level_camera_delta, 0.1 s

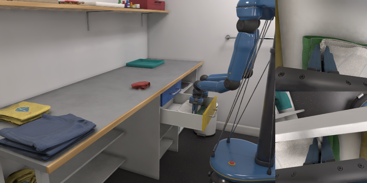R 531 710 1945, -8 100 4, 89 9 -45, 9. L 436 710 1760, -8 100 4, -89 -9 45, 9. Base. Camera 1273, -1 29 96, 100 2 0

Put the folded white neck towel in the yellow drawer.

R501499500500500499498 L501499500500500499498 B500500500
